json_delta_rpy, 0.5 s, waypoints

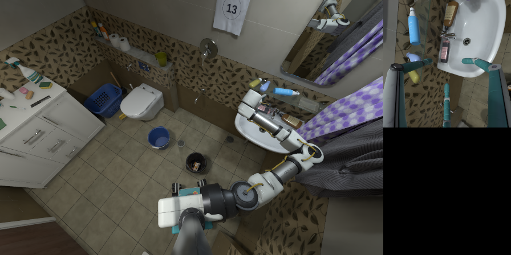R 584 -538 1116, 35 -52 -78, -35 70 -63, 88, tips 0 -50 200, 44 26 199, -43 25 200. Base. Head -7 63. Camera 43 -19 1945, 45 -5 -89, -11 -99 -1

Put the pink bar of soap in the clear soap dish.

{"arm": {"position": {"x": -49.6, "y": 89.9, "z": -58.7}, "rotation": {"roll": -2.7, "pitch": 3.9, "yaw": 5.6}, "thumb": {"thumb_x": 0.0, "thumb_y": -0.5, "thumb_z": 0.0}, "index": {"index_x": 0.5, "index_y": -0.1, "index_z": 0.1}, "middle": {"middle_x": -0.2, "middle_y": 0.2, "middle_z": 0.0}}, "base": {"forward": 0.0, "left": -0.1, "turn_left": 0.0}}
